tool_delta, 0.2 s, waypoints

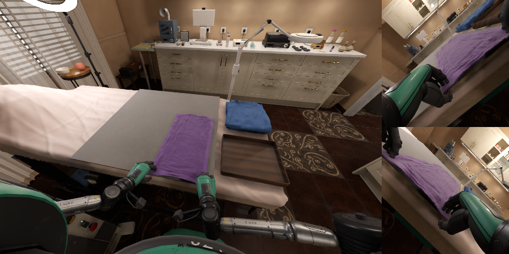R 43 610 236, 3 93 36, -5 -36 93, 26, tips 15 27 124, 21 68 125, 4 68 126, -13 68 121, -28 70 109. L -200 610 291, 13 93 34, -34 37 -87, 28, tips 15 -27 125, 21 -69 126, 4 -70 126, -12 -68 122, -28 -70 109. Base. Head 10 42. Camera 1402, 0 70 72, 100 1 0

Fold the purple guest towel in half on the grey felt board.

R501495498500500500498t500499500i500498500m500498499r500500500l500500500 L501508499499500500496t500500500i499503500m500505499r500500500l500500500 B499500500
